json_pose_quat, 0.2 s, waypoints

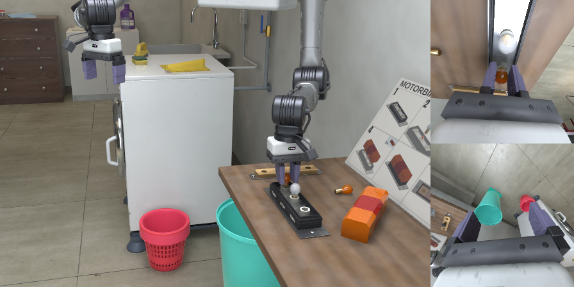R 536 -163 272, 0 0 -100, 0 -100 0, 94. L 456 357 66, 0 4 -100, 65 -76 -3, 24. Base. Camera 1413 699 532, -81 -47 -35, -51 86 2
{"right": {"position": [0.536, -0.163, 0.272], "rotation": [0.000, 1.000, 0.000, 0.000], "gripper": 0.094}, "left": {"position": [0.456, 0.357, 0.066], "rotation": [0.020, -0.939, -0.344, -0.007], "gripper": 0.024}, "base": [0.000, 0.000, 0.000]}

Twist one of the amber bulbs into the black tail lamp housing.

{"left": {"position": [0.456, 0.356, 0.065], "rotation": [0.019, -0.967, -0.255, -0.009], "gripper": 0.017}}
